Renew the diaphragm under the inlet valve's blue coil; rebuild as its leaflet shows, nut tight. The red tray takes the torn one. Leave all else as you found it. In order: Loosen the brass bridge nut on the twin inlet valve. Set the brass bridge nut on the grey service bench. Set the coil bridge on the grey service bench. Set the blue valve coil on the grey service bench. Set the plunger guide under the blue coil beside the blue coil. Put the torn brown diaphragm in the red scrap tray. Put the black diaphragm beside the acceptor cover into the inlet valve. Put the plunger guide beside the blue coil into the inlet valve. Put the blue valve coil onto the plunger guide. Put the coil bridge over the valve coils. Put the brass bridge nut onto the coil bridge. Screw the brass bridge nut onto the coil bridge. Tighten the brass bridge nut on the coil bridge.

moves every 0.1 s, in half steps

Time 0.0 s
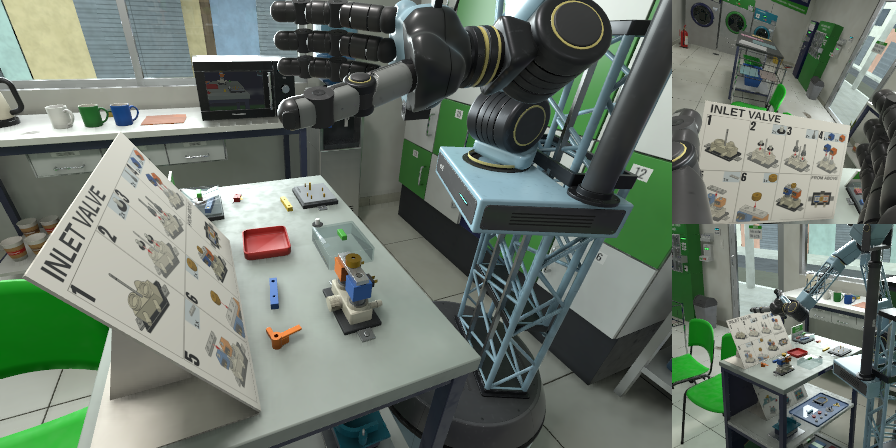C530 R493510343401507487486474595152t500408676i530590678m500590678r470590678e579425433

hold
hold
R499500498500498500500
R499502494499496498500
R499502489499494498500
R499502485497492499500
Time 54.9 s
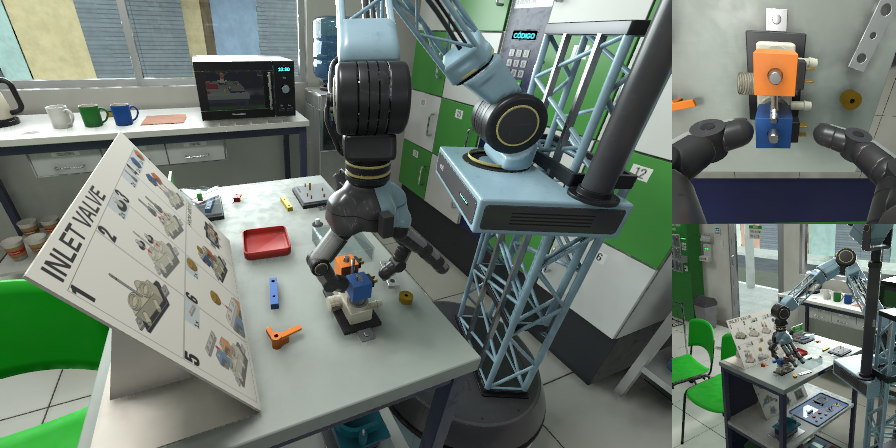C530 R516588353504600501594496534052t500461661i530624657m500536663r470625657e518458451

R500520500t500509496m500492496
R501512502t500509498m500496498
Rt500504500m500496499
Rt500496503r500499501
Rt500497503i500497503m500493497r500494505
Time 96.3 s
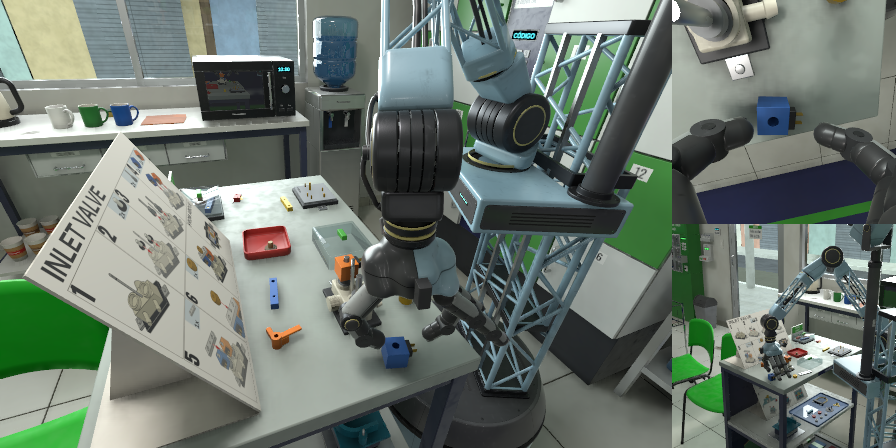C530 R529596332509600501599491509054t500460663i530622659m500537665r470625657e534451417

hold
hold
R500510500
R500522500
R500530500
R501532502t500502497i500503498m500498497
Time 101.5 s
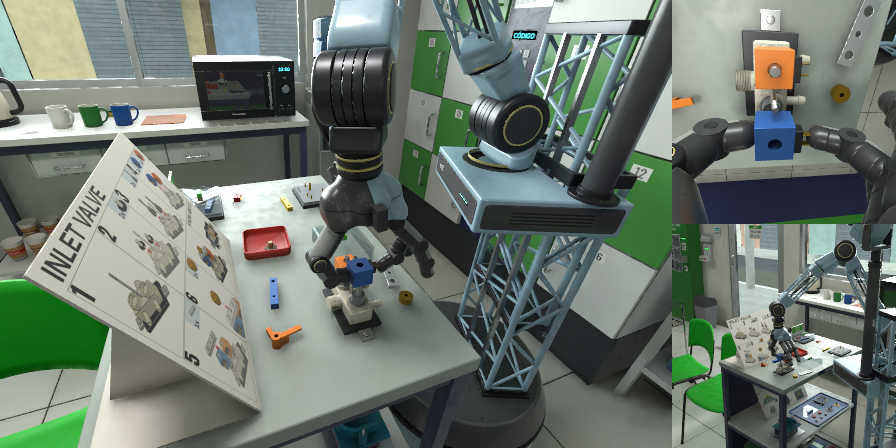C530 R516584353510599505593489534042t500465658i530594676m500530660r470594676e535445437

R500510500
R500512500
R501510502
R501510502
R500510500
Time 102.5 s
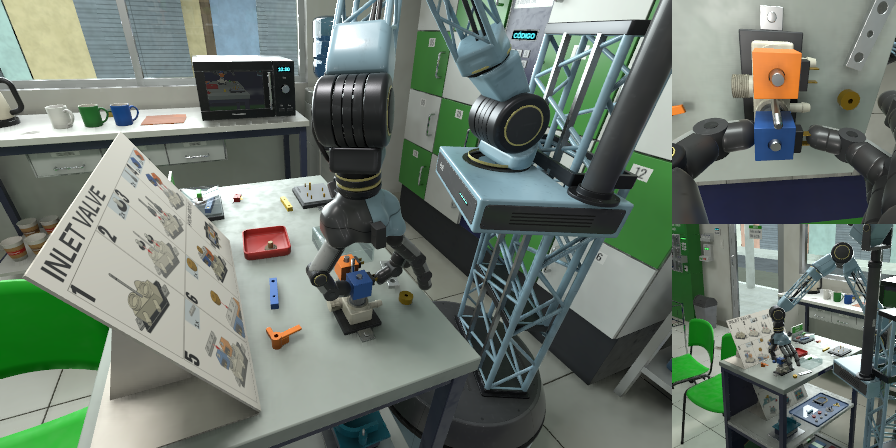C530 R516590353510599505593489534042t500465658i530594676m500530660r470594676e532447435

R500508500
hold
hold
Rm500495499
R500500500500498500500t500501500m500498500
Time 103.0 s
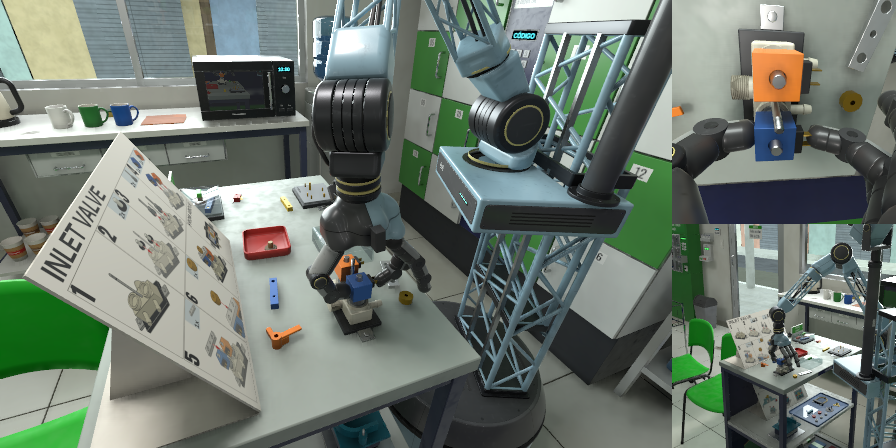C530 R516591353510599505593489534042t500465658i530594676m500530660r470594676e531448434

Rt500499500m500499500
Rm500500499
Rt500499500m500501500
Rt500499500
Rt500498501i500502499m500503500r500502499
R501498502t500493506i500509496m500507505r500509496
R501486502t500493507i500516492m500508506r500516492
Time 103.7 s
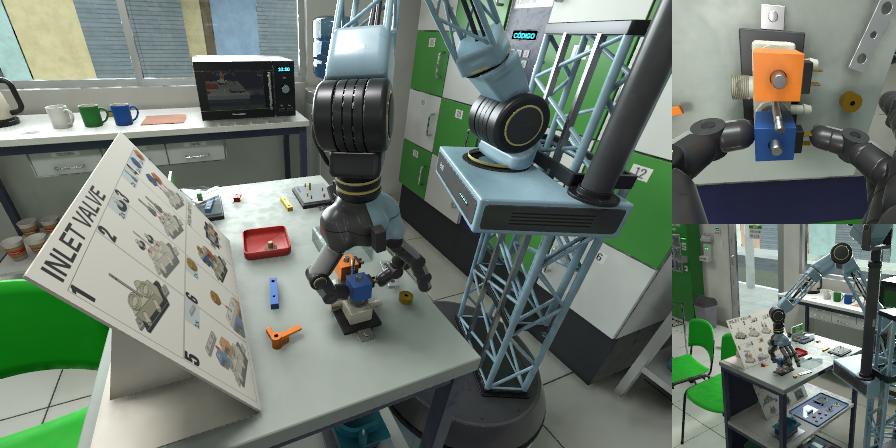C530 R516591353510599505593489535047t500463659i530595676m500533660r470595676e531448434

R500468500t500497504i500521488m500505505r500521488
R500444500499502503500t500501500i500519488r500519487
R503428505499506503500t500505497i500516488m500497497r500516488
R514426522499508503500t500510494m500493494
R523440540499510503500t500512494m500491495
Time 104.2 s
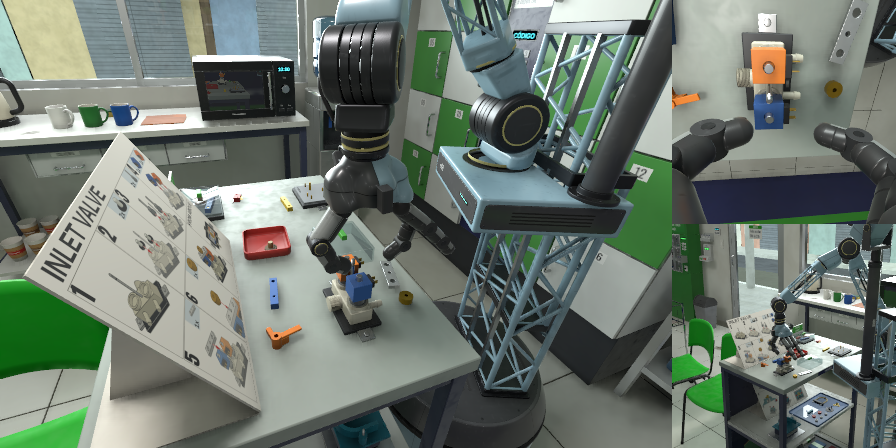C530 R517576355508600504595491531051t500462662i530623658m500536663r470623658e542439440

R534464561500510504500t500510496m500490497
R544486578500512504500t500506498m500492499
R550498585499512503500
R547506584499512503500t500495503m500499500
R537526569499512503500t500502501m500499500
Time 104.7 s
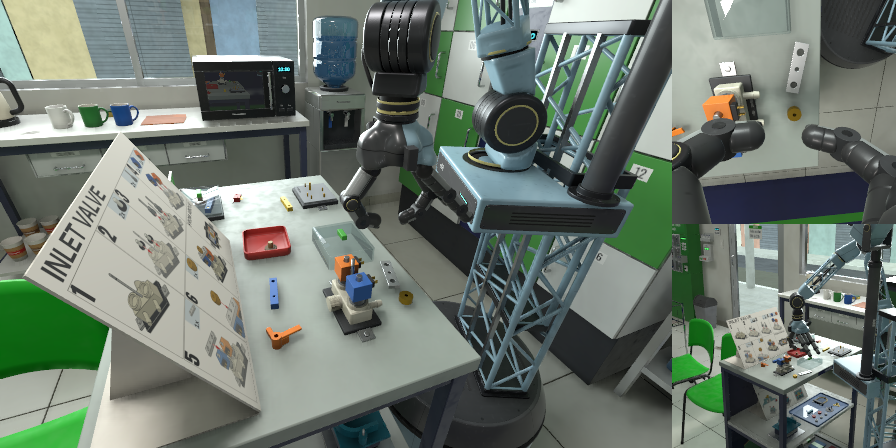C530 R527572372504600502597495522031t500471657i530625657m500526660r470625657e567427450

R529548548499510503500t500502500
R515574529499510503500
R506588512499510503500
R503590501499508503500
R502580499499506503500
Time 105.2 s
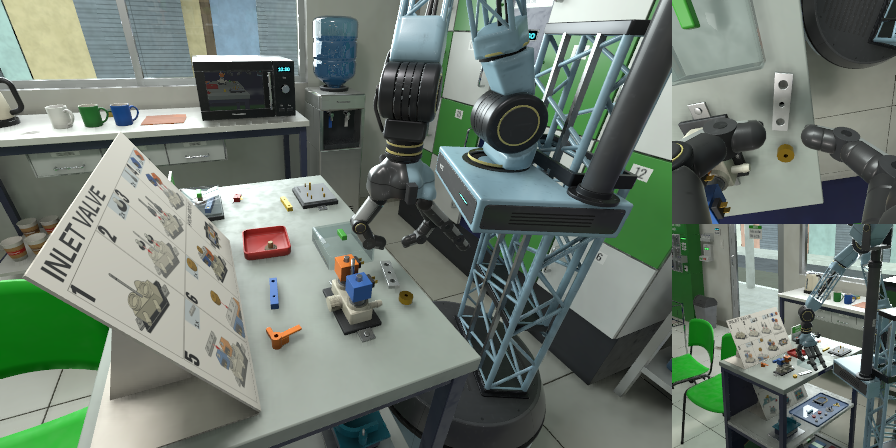C530 R532592382501600500599499511030t500472658i530625657m500525660r470625657e558431446

R502558499499504503500
R500538500
R500518500
hold
hold
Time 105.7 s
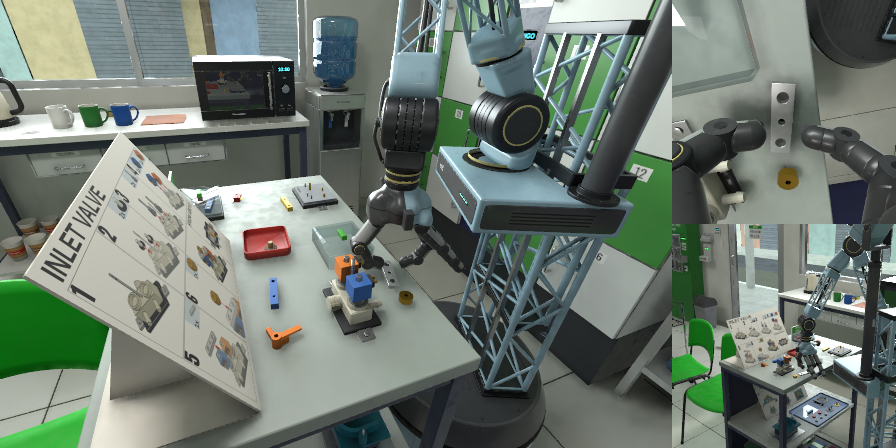C530 R533602381500600500600500509030t500472658i530625657m500525660r470625657e550435440

hold
hold
R500508500
R500518500t500501500m500498500
R500520500t500504500m500495500
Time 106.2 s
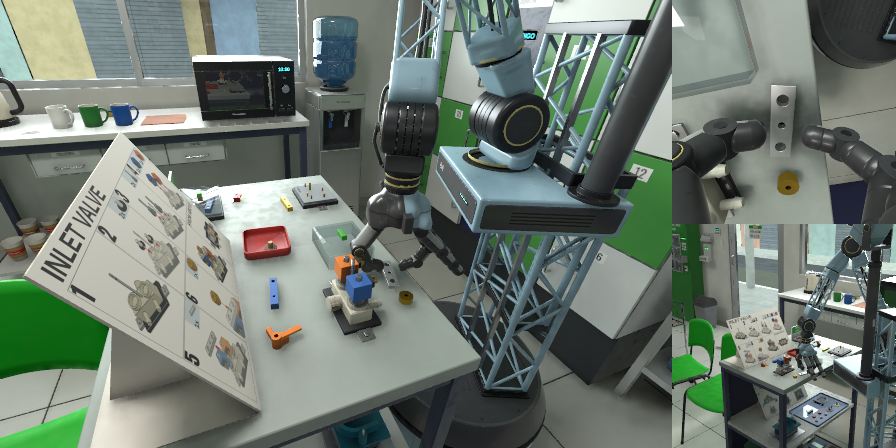C530 R533604381500600500600500509029t500472658i530625657m500525660r470625657e549435439

R500516500
R501510502t500505500m500495500
R500504500m500495500
Rt500503500m500495500
Rt500503499m500495500
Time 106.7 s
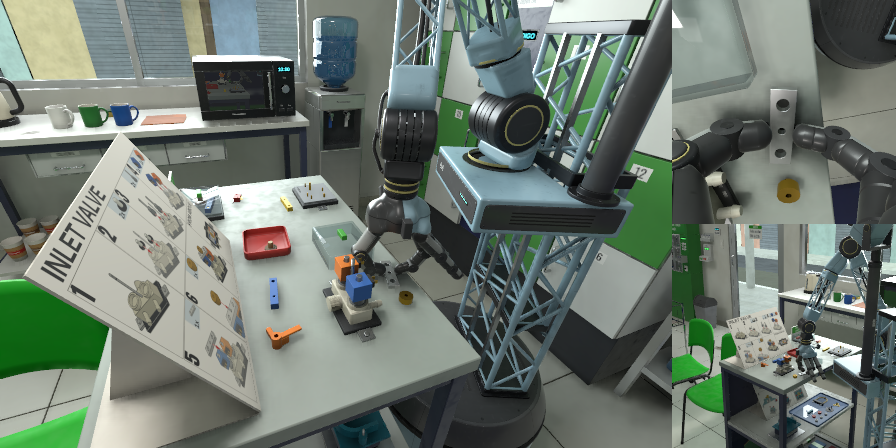C530 R533606381500600500600500509016t500478659i530625657m500517660r470625657e547437437

Rt500504499m500495500
Rt500501499m500499500
Ri500499501m500497498r500499501
R500500500t500502498i500496503m500495497r500496504
R500492500i500494505r500494506
R500484500t500504498i500493506m500494497r500492506
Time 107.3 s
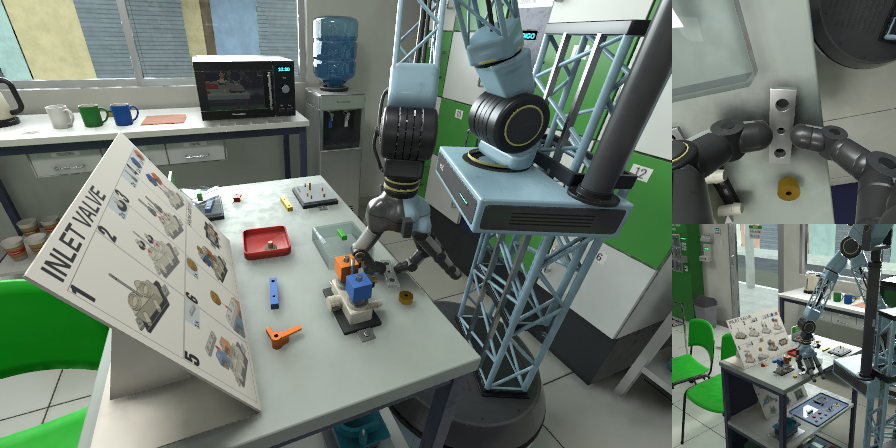C530 R532605381500600500600500509014t500478658i530620661m500516660r470620661e548436438

R500478500t500505498i500492506m500493497r500492506
R500476500i500492506m500492496r500492506
R501484502t500506497i500492506r500492505
Ri500492505r500492505
Ri500492505r500492505
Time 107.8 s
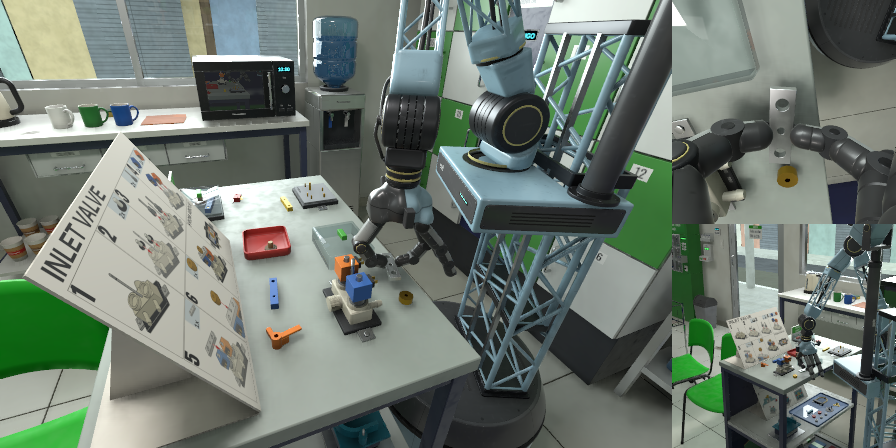C530 R533601381500600500600500509014t500478658i530608670m500516660r470608669e551434441

Rr500492505
R500496500i500494504r500492505
R500482500
R498464501500496500500
R500440500501492502500i500499500r500498501
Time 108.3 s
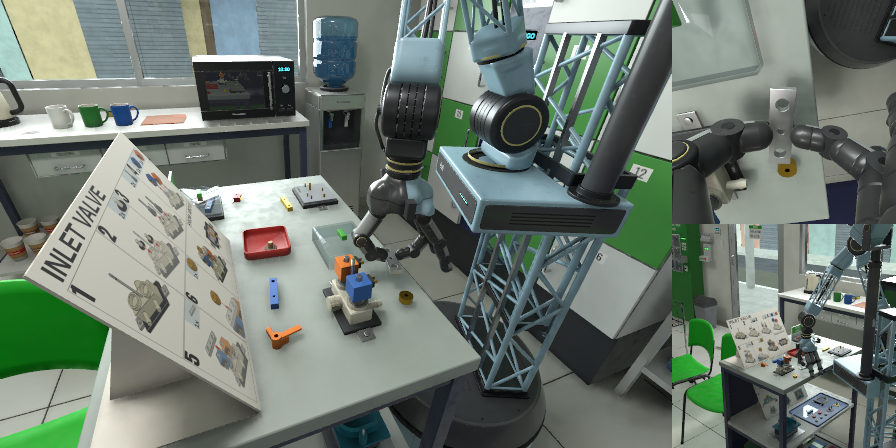C530 R532595382500600500599500512014t500478658i530601674m500516660r470599675e554432443

R496422497501488502500
R486420482498486501500
R468430464498486501500i500498501r500499500
R449456445500486500500e479510495
R439480428500484500500i500496502r500498500
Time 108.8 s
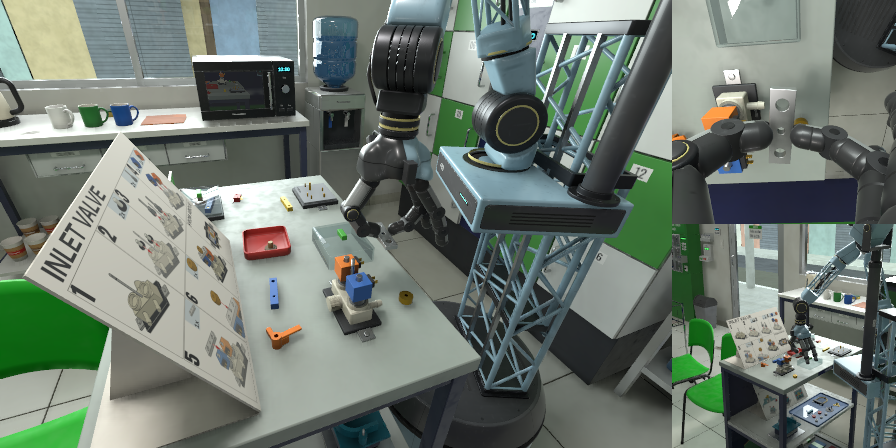C530 R525578372498600499597502525014t500478658i530599675m500516660r470597675e564428449

R435494425501484502500r500497501
R440498432501486502500
R458500449499490503500
R470502468499494503500
R486500485
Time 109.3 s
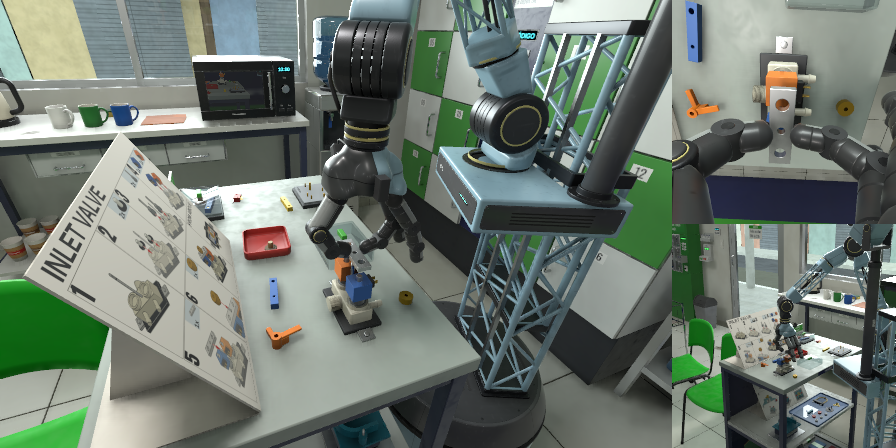C530 R512578358498600500594502534014t500478658i530597676m500516660r470595676e547436443

hold
hold
hold
hold
R500504500499500498500
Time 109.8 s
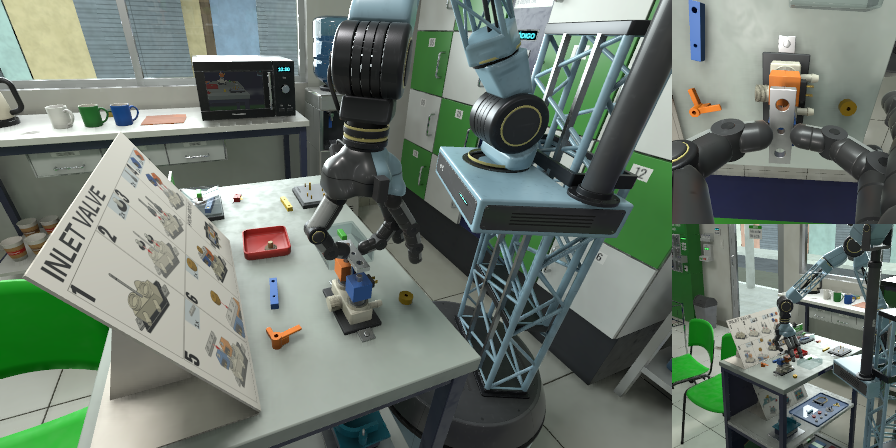C530 R512578358497600500594503534014t500478658i530597675m500516660r470595676e547436442

R503508501498500496500
R500508500
R500508500
R500508500499500498500
R500510500500500496500
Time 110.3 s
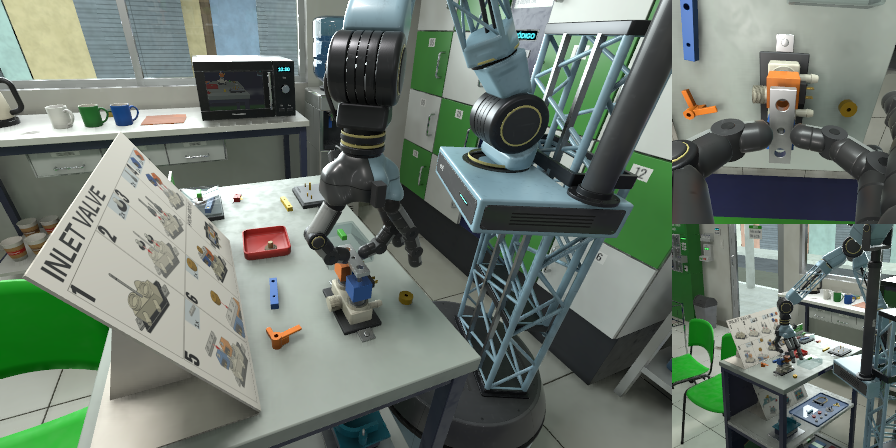C530 R512580358500600499594501534014t500478658i530597675m500516660r470595676e544438443

R500510500502500495500
R497508499504500494500
R497506499504500494500
R497504499502500495500
R500504500
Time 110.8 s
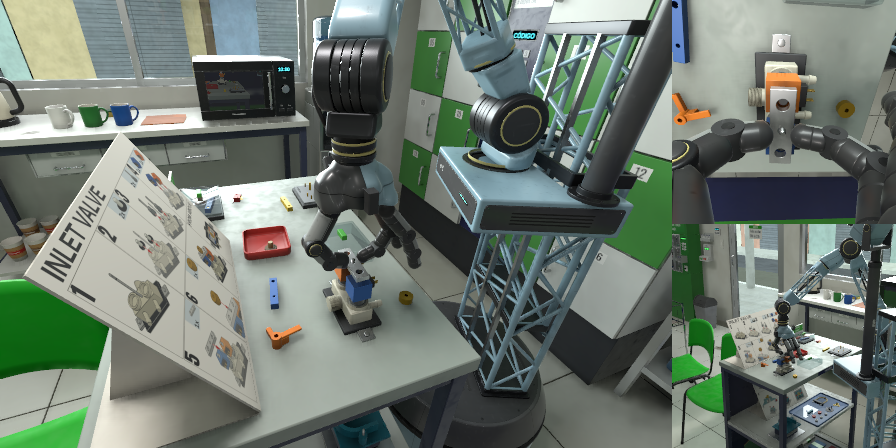C530 R512582358505600501594495534014t500478658i530597676m500516660r470595676e539441442

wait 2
R503502501
R503504501
hold
R500500500
R503500501
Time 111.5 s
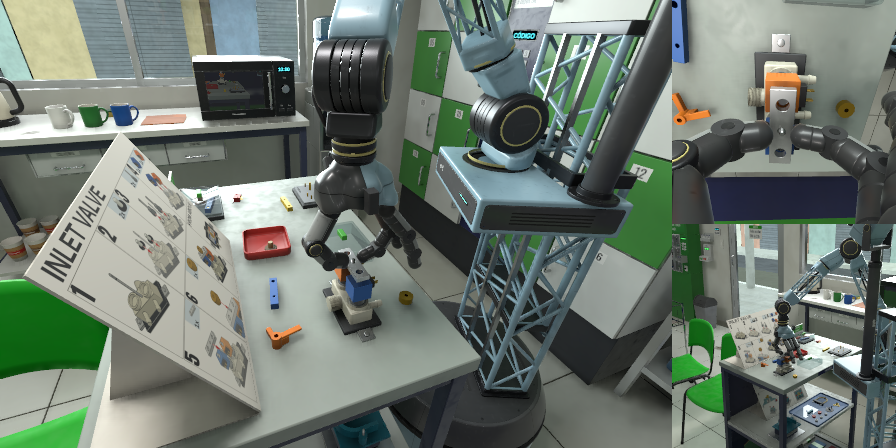C530 R512582358505600501594495534014t500478658i530597676m500516660r470595676e539441442

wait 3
R500500500
hold
R503496501
R503490501
R502490499
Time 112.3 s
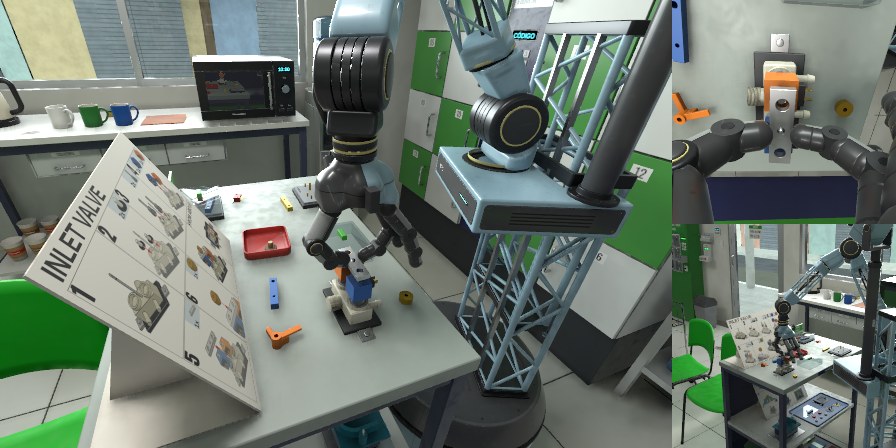C530 R512581358505600501594495534014t500478658i530597676m500516660r470595676e540440443

hold
hold
hold
R500500500498500501500
R497500499
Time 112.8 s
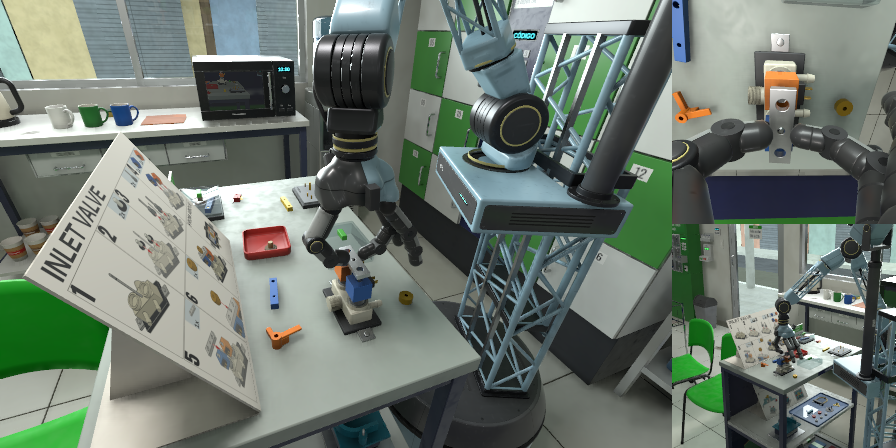C530 R512581358505600500594495534014t500478658i530597676m500516660r470595676e540440443

R497502499498500501500
R499506498
R500506500
R499504498501500497500
R499504498
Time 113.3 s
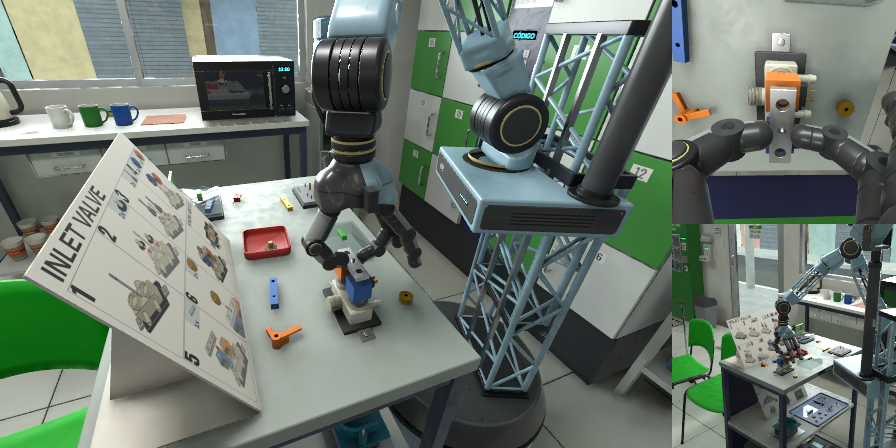C530 R512582358506600500594495534014t500478658i530597675m500516660r470595676e539441443

hold
R502502499
hold
R500500500
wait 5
R500496500
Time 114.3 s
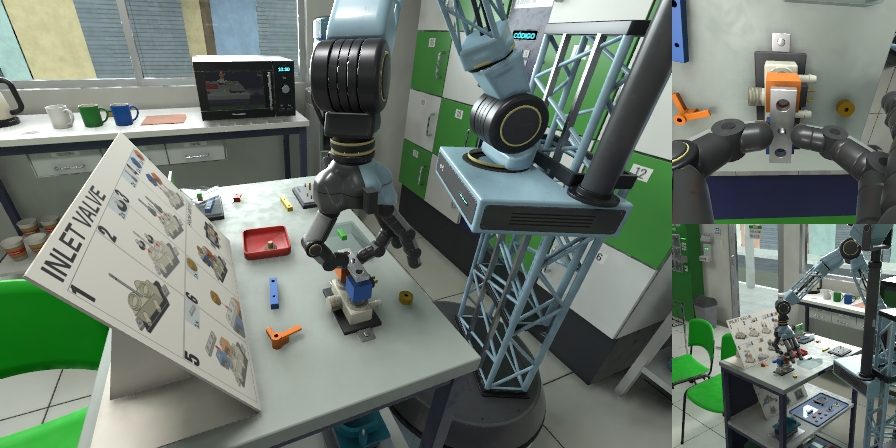C530 R512582358506600500594495534014t500478658i530597676m500516660r470595676e539441443

R500494500
hold
hold
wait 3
R497502499501500497500
R497504499502500495500
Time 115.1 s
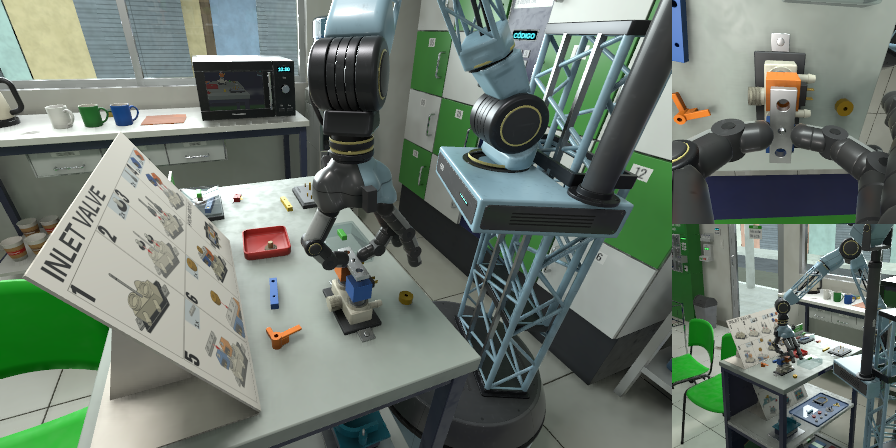C530 R512582358506600500594494534014t500478658i530597675m500516660r470595676e539441443

hold
R500502500
R500502500
R501502502t500504498i500498500m500490495
R503502501
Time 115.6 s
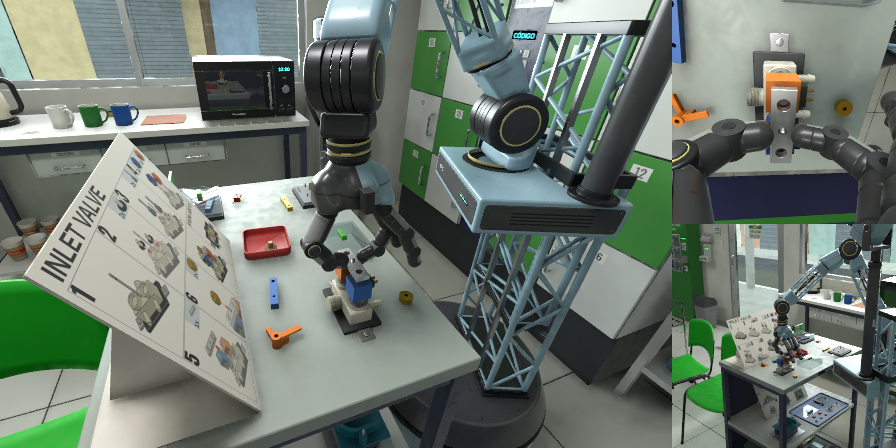C530 R512582358508600501594492534014t500479658i530597676m500516660r470595676e537442443

hold
R500502500499500503500
R500504500498500505500
R500506500497500508500
R500508500497500508500
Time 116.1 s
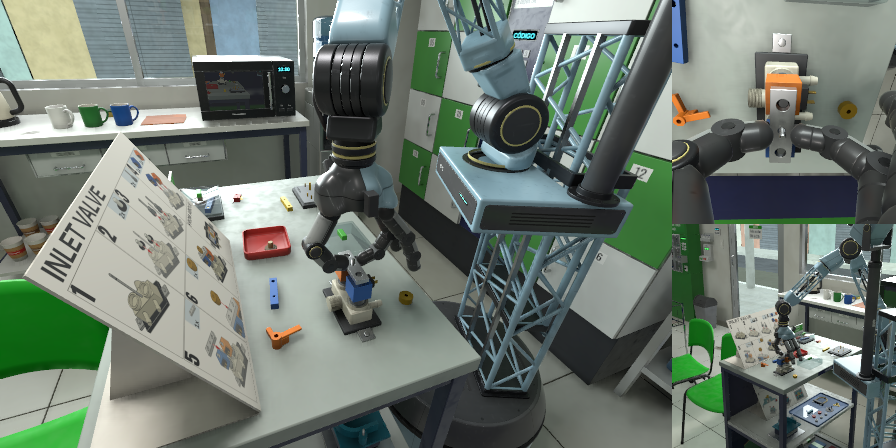C530 R512584358504600499594497534014t500478658i530595676m500516660r470595676e539441443

R500506500496500506500
hold
R500500500
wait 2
Rt500503499m500495498
Rt500501500m500499500
Rt500499500m500501500
hold
Rt500498500m500502500
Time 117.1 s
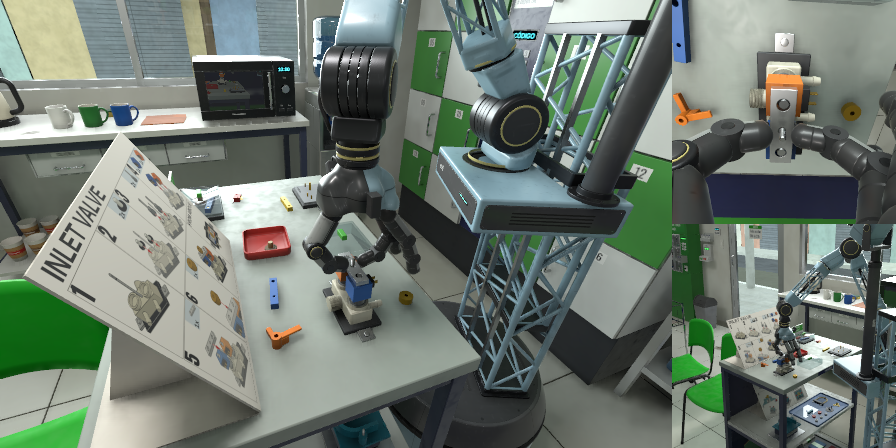C530 R512584358502600498594499534016t500478658i530595676m500517660r470595676e540440442

Rt500498500m500502500
Rt500495500i500502499m500506500r500502499
R501498502t500499500i500514493m500502500r500515492
R503486501500504500500t500497500i500520489m500505500r500520489
R504472500500514500500t500497500m500505500r500520488
R517458503500528500500i500515489r500515489
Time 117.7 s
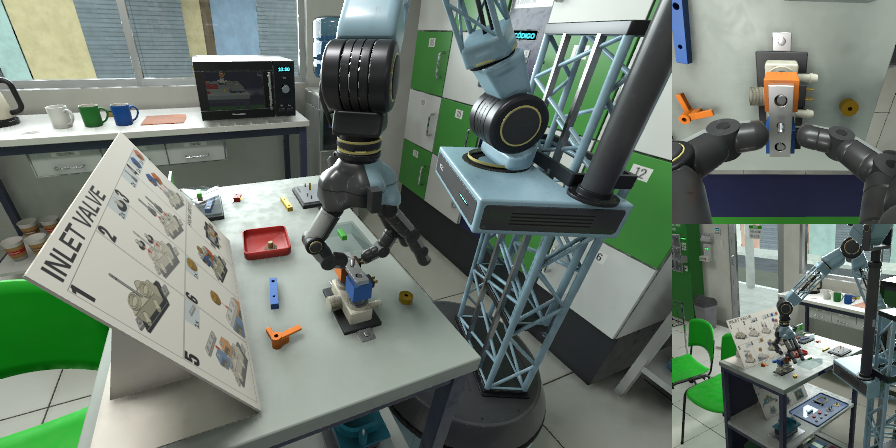C530 R512581358502600498596499530025t500474658i530613667m500523660r470613667e543439443

R530454507501540497500t500498500i500511491r500511491
R547464509501546497500
R558478509499546498500i500505496r500505496
R556492508499542498500
R551504508501538497500
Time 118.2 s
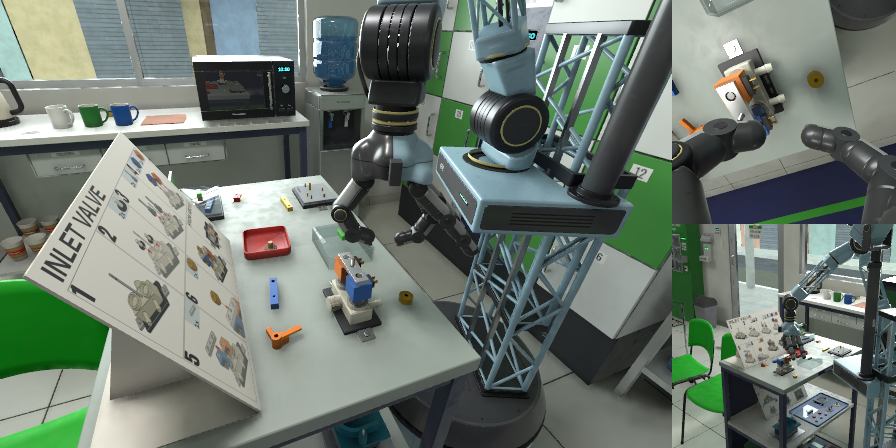C530 R525573360502600497599498489030t500472658i530625657m500525660r470625657e560430443

R549524509500542496500
R551542508500550496500
R541560506500554496500
R527572504500554496500
R513574503500554496500
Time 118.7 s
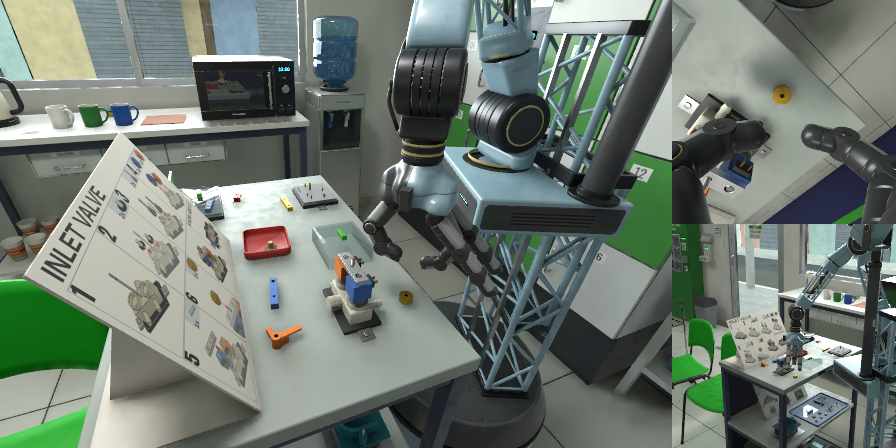C530 R536586362504600496583495445030t500472658i530625657m500525660r470625657e561431436

R505568502500550496500
R503554501501534497500
R500536500500518500500
R501516502
R501504502
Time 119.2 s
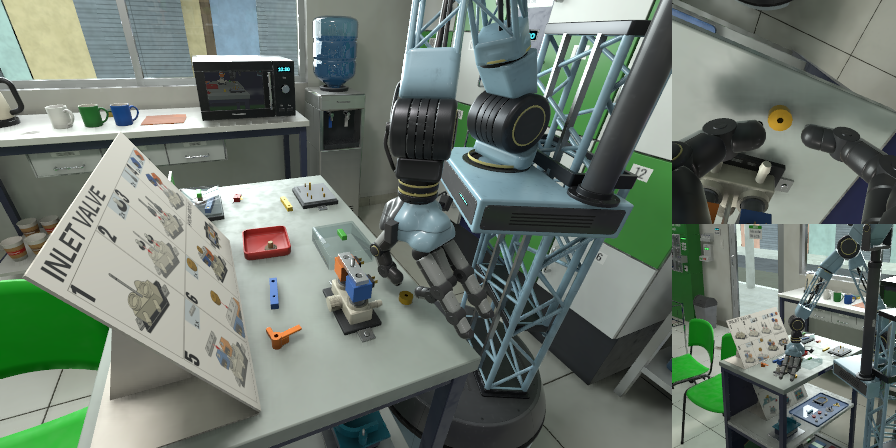C530 R537599362504600495564493424030t500472658i530625657m500525660r470625657e554435428

R500500500500500500500
R500500500
hold
R501510502
R501520502t500502500m500498500
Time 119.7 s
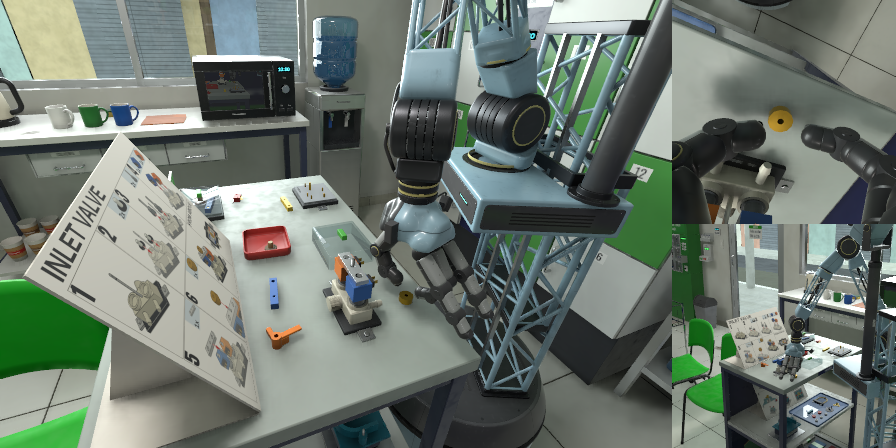C530 R537599362504600495564493424030t500472658i530625657m500525660r470625657e554435427

R501522502t500506500m500494500
R501518502t500509500m500491500
R500510500m500496500
Rt500501499i500499501m500498498r500499501
Rt500501498i500496504m500496497r500496504
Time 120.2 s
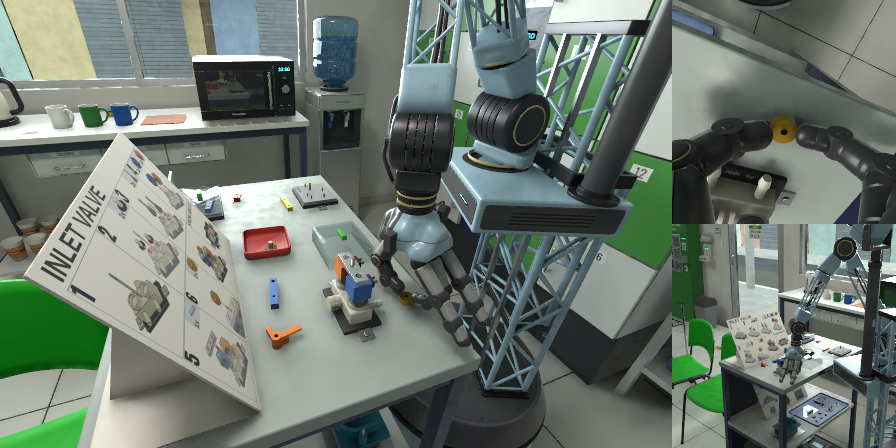C530 R537604362504600495564493424019t500478659i530625657m500520660r470625657e552437425

Ri500494505m500495497r500494505
Rt500502498i500493506m500495498r500493506
Rt500503499i500493506m500494498r500493506
Ri500492506m500494498r500492506
Rt500504498m500493497r500493505
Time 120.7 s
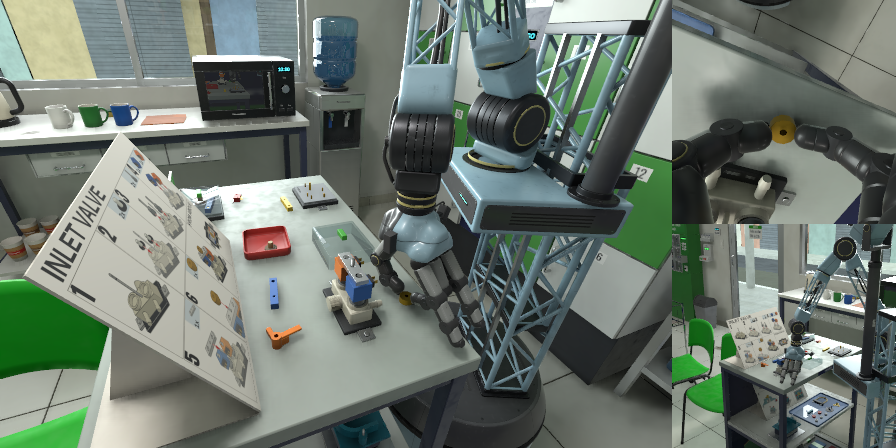C530 R537604362504600495564493424018t500477658i530615665m500519660r470616665e552437424

R500494500t500505498i500495504m500492497r500494504
R500486500i500499501r500493504
R501476502r500493505
R501474502i500499500r500492505
R500484500
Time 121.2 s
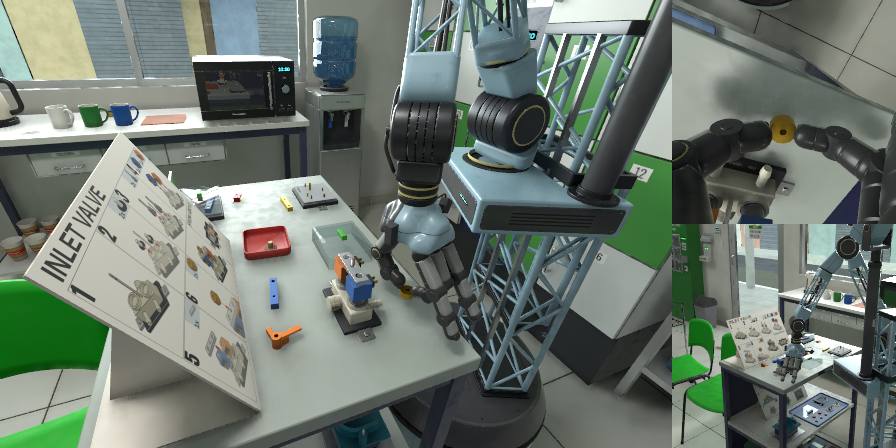C530 R537600362504600495564493424018t500477658i530609670m500519660r470607671e554435427

Rr500500499
Ri500503498r500500499
Rr500498501
R500496500r500494503
R500484500500494500500
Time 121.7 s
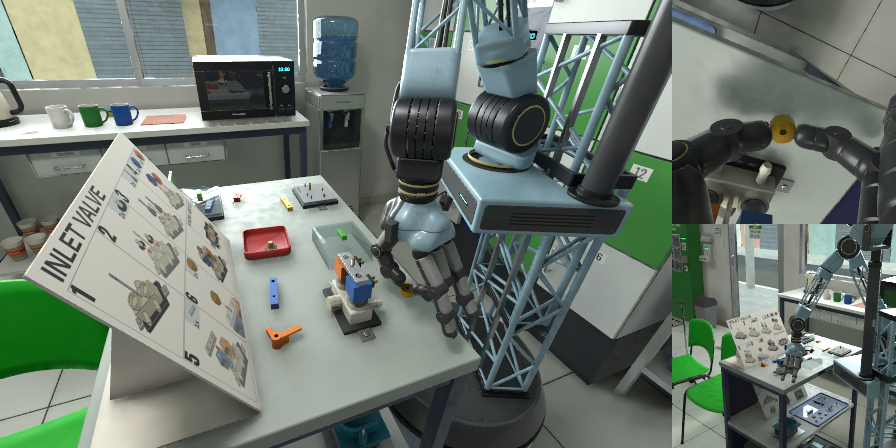C530 R537599362504600495564493424018t500478658i530604673m500519660r470601674e555435428

R500468500500486500500
R500444500500474500500r500497501
R497428499500460500500
R484422499500452500500
R467428497500450500500
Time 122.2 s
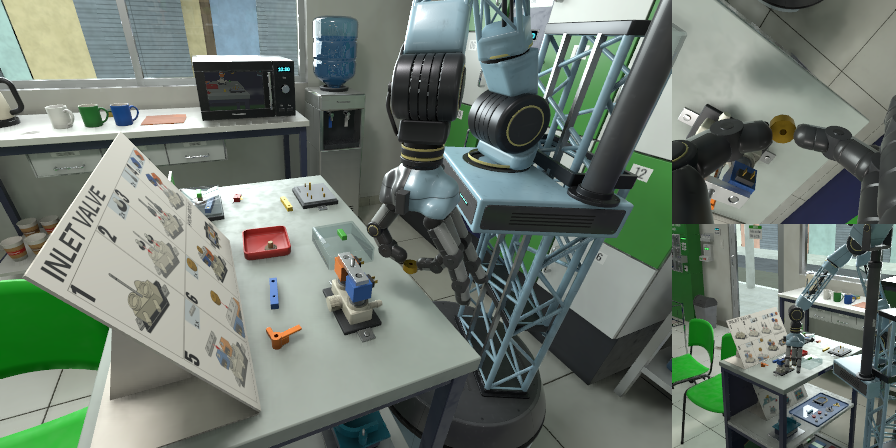C530 R536584362505600496584494445018t500478658i530604673m500519660r470595676e561430438

R441448490500450500500
R422470488502448499500
R415486487502450499500
R419494487500454500500
R442498491500466500500
